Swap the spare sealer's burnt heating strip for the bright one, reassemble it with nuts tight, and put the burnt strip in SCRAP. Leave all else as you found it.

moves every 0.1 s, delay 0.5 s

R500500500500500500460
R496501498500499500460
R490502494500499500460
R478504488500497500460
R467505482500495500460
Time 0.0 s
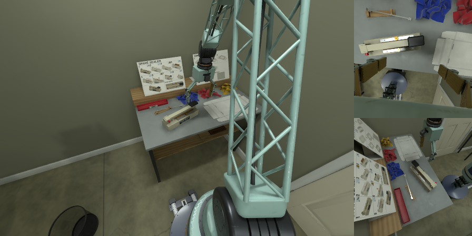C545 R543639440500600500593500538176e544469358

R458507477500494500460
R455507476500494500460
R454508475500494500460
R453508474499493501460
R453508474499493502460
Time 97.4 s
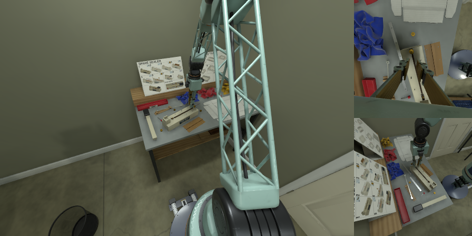C545 R534665459499600498525499403027e539493383

R500500500
R500500500
R500502500
R500505500
R500509500
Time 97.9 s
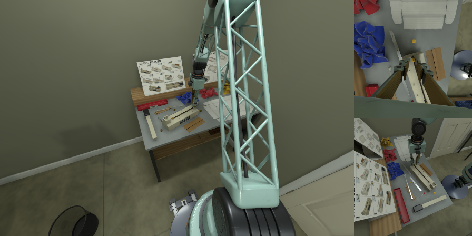C545 R537666461499600499524499403027e540493384

R500512500
R499511500
R500507500
R500503500
hold
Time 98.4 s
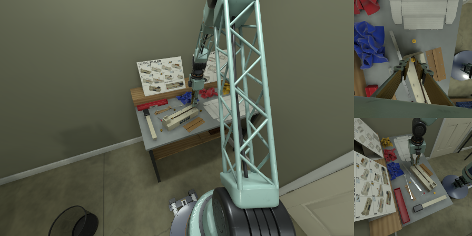C545 R537668461500600500524500403027e540494385

hold
R500499500500500500473
hold
hold
hold
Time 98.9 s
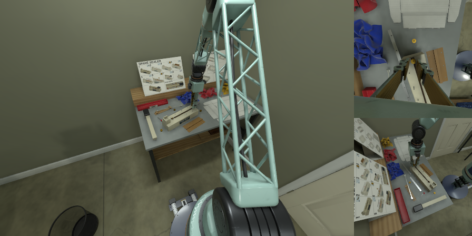C545 R537672461500600500524500403027e540496386

hold
hold
hold
hold
R500500499501489500500
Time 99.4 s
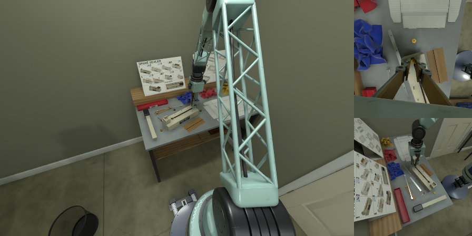C545 R537672461500600500524500403018e540496386

R501500499501478500500
R501500498500473500500
R501500499499473499500
R501500499499473499500
R501500499500473499500
R502500499500474500500
R502500499500475500500
R501500500500484500500
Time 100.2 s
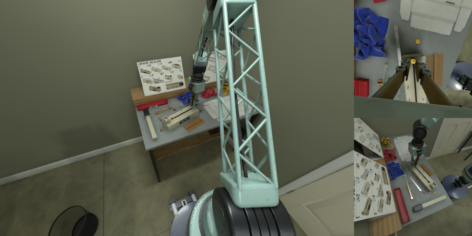C545 R537672461499600500552501415018e540496386

R500500500
hold
hold
R500500500500500500510
R500500500500500500504
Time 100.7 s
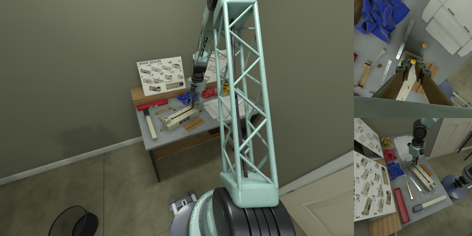C545 R538672460499600500586500448017e541495385

hold
hold
R499500501500509500500
R499500501500525500500
R496500500500527500500
R493500499500514500500
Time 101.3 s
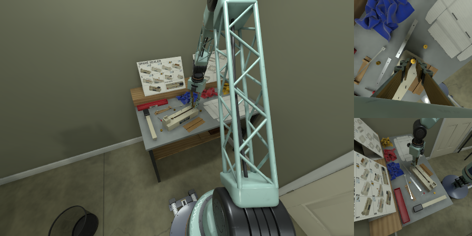C545 R538671460500600500586500450024e541495385

R499500504
R514500516500500500500
R520500518
R515501509
R500501493
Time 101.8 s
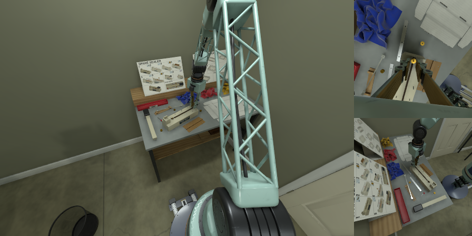C545 R536671460500600500568500427022e540495385

R486500482
R480499482
R486499492
R500500507
R515501518
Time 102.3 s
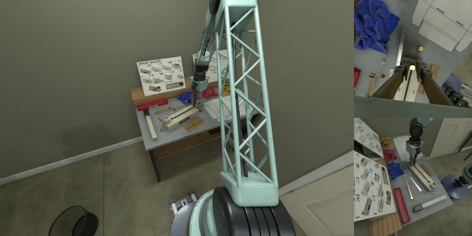C545 R541672463499600499568500426022e543497387

R521501519
R515501508
R500500493
R485500482
R480500482
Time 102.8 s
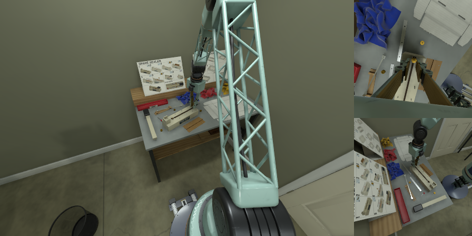C545 R538671462500600500568500426022e541497387

R485500492
R499500507
R516500518
R522500519
R515501508
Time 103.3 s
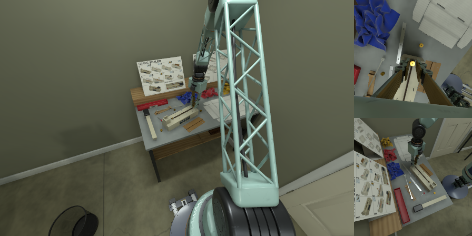C545 R537672460500600501568501426022e541495385

R499500492
R485500482
R480500481
R486500492
R500500507
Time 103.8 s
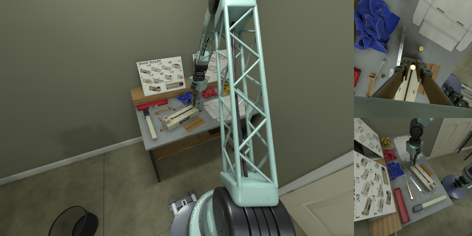C545 R542672464499600499568500426022e543498388

R515500519
R521500519
R514500508
R500500493
R485500482
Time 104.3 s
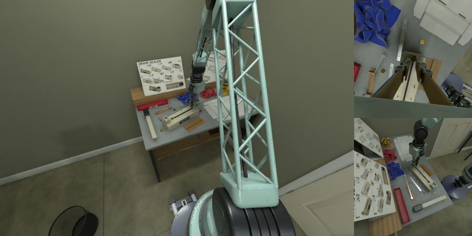C545 R536672460500600500568500426022e540495386

R480500482
R486500492
R500500507
R515500518
R521500519
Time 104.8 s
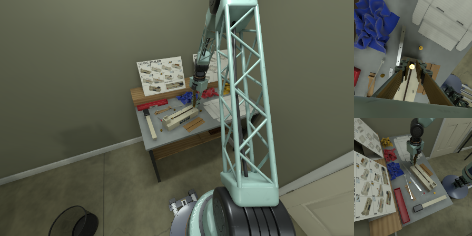C545 R539672461499600500568500426022e542496386

R515501509
R500500493
R485500481
R479500481
R485500492
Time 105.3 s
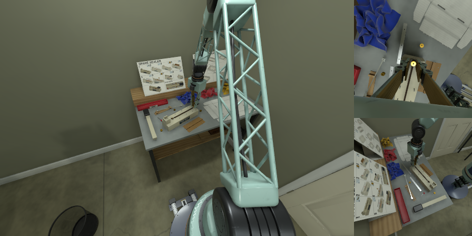C545 R541671464500600499568500426022e542498387

R497500503
R509500508
R512500509
hold
hold
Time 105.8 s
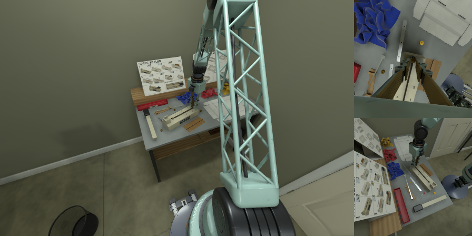C545 R536672459500600501568501427022e539495385

hold
hold
R507500504
R511500506
R499500496
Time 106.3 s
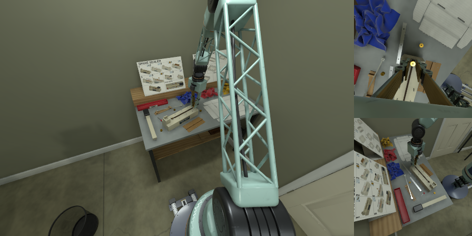C545 R539672462500600500568500426022e542496386

R483500484
R482500486
R492500499
R508501514
R520501520
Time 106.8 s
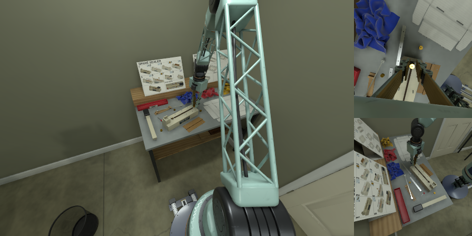C545 R540672462499600500568500427022e542497386

R519501514
R508500501
R492500486
R481500480
R481500486
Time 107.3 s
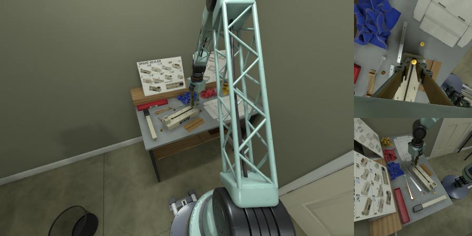C545 R540672463500600500568500426022e542497387

R491500499
R508501513
R520501521
R519501515
R508500501
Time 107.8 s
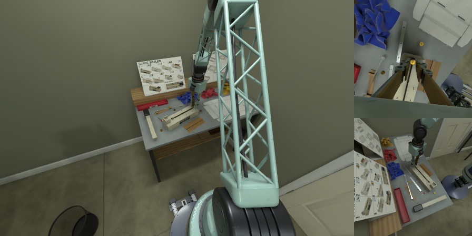C545 R536671459500600501568501426022e540495385

R492500487
R481500480
R481499485
R491499500
R509501514
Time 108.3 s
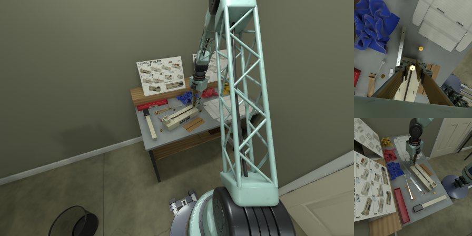C545 R542672464499600499568500427022e543498388

R520501520
R519501514
R508500500
R492500486
R480500480
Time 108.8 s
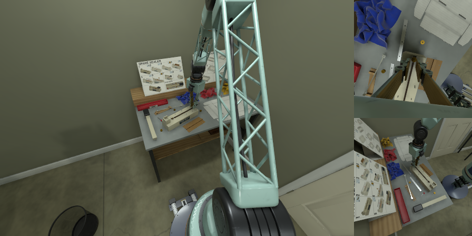C545 R537671461501600500568500426022e540496386

R481500487
R492499500
R508500514
R520500520
R519501514
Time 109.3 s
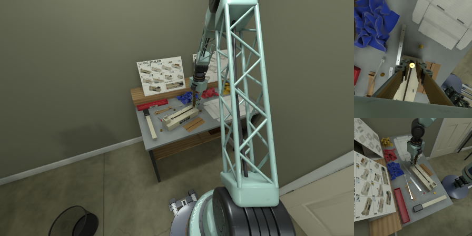C545 R538672460499600500568501426022e541495385

R508500500
R492500486
R480500480
R481500486
R491499499
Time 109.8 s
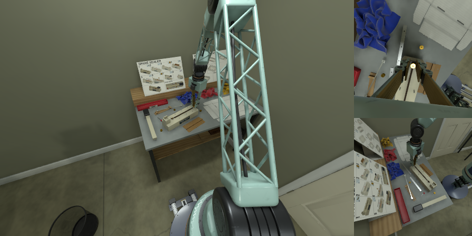C545 R541672465500600499568500427022e543498387

R504499508
R511498509
R510498506
hold
hold
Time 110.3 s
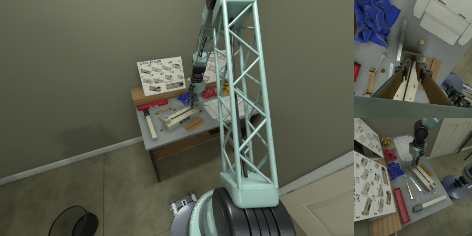C545 R536671460500600501568500427022e539495385

R500500501500500499488
hold
hold
hold
hold
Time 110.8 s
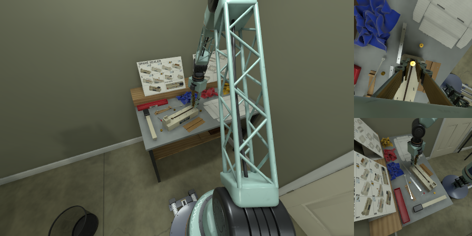C545 R539671462500600500568500426022e542496386

hold
R500498500
R500496500
R500496500
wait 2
R500497500
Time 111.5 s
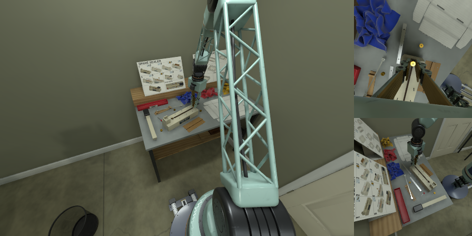C545 R539671462500600500568500426018e541496386

R500494500
R501489499
R503487498
R511488495500501500500
R521492491500503500500
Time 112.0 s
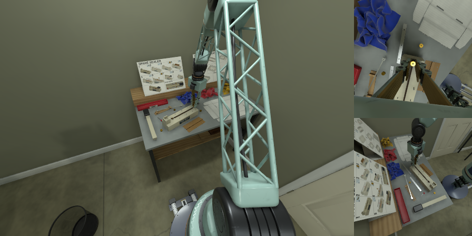C545 R539669462500600500568500426018e541495385

R533499487500504501500
R541505483499504501500
R540515484499504500500
R532523487499503499500
R520531492499502498500
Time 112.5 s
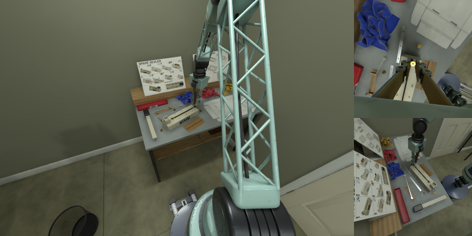C545 R544664460501600500566500425018e544491381

R511535495
R504535498
R501531500501500499500
R499525500
R500519500
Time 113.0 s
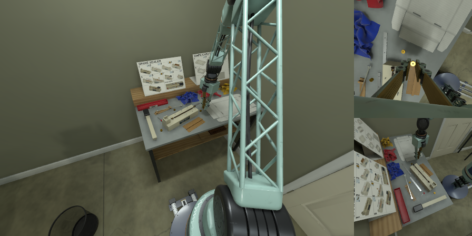C545 R561673453499600499562500421018e556493384

R500512500
R500507500
hold
hold
R500500500500500500510
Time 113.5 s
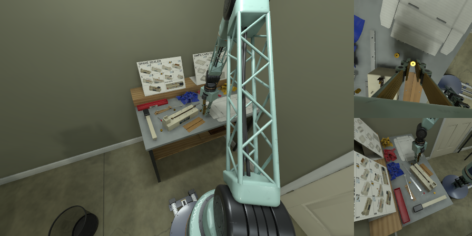C545 R563688452500600499561499421018e557503391

R500500500500500500509
hold
hold
hold
hold
hold
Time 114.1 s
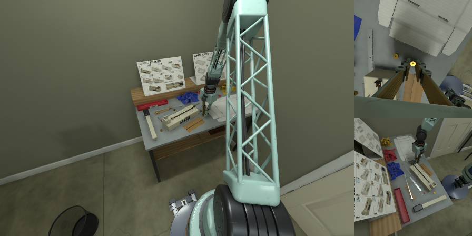C545 R563690452500600500561500421020e557504392

hold
R500496500
R500491500500500500495
R499480500
R497470501
R494459502
R490456505
R481463509
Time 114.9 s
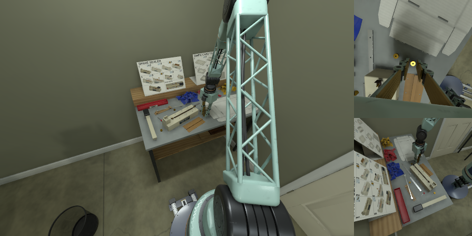C545 R563688452500600500561500421027e557503391

R472474513
R463489517
R460499519
R467505516
R478504510
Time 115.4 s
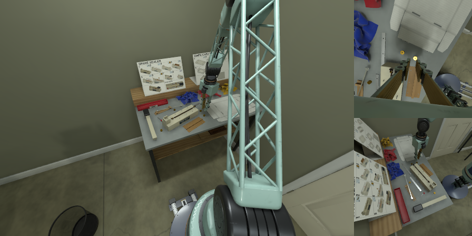C545 R557668455500600501561500421022e553491382

R490502504
R497501501
hold
hold
R500505500
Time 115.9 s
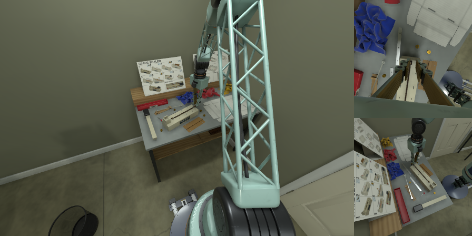C545 R541666462501600499561498421022e542494384

R500509500
R500511501
R501509500
R501505500
R500502500
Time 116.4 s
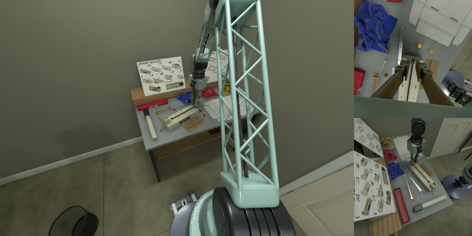C545 R540667463500600500561499421022e542494385

hold
R500500500501500500478
hold
hold
hold
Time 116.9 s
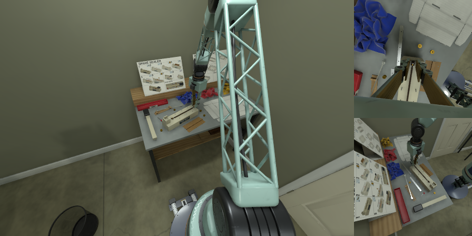C545 R540671463500600500561500421022e542497386

hold
hold
hold
hold
R500497500
R500494500
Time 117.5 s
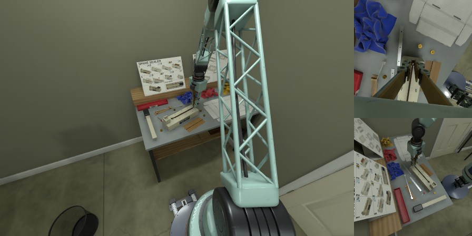C545 R540671463500600500561500421011e542496386

R500489500
R499485500
R497482501499501501500
R494481503
R485483509499502500500
R474487514499503500500
R464496519500503499500
R458503522500504500500
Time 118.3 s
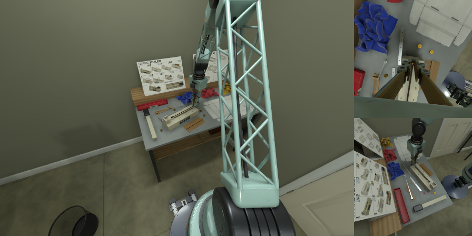C545 R540666463500600501561501421011e542492383

R455509524501505500500
R455512524501505501500
R455512524501505501500
R455512524502505501500
R455513524502505501500
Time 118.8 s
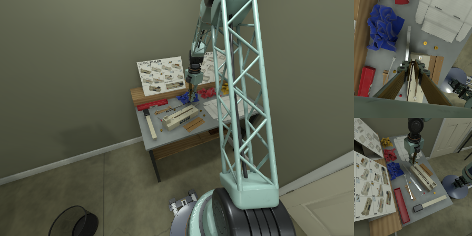C545 R527659469500600499557499418011e533495385

R456512524502504501500
R455512524502504502500
R455513524502505502500
R457513523502505501500
R460514522502504501500
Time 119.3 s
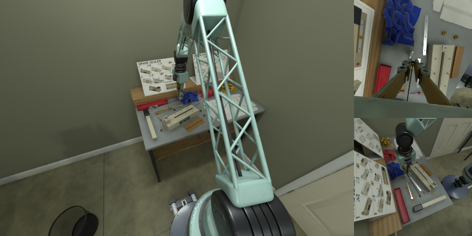C545 R503665482501600498549498413011e518509393

R468517517502503501500
R478520512502503502500
R489518506
R497512503
R501506500501500501500
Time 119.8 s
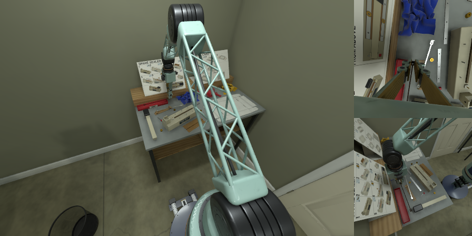C545 R479671495501600498541498409011e505526400

hold
R501500500
hold
R500500500
R501493500
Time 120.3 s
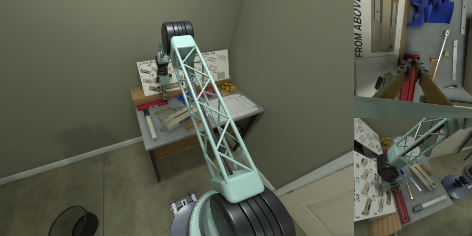C545 R471679499500600500538500408011e501534403

R502485501
R506472504502500500500
R512464507503500501500
R522467512505500502500
R529483517507500504500
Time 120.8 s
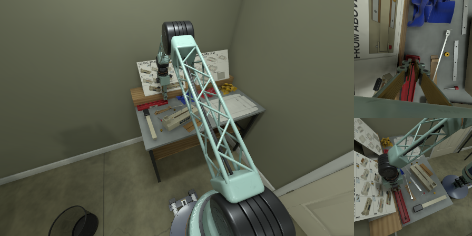C545 R471679499500600500538500408011e501533402

R528504517507500504500
R523519513507500503500
R513530508
R505532503
R500526500
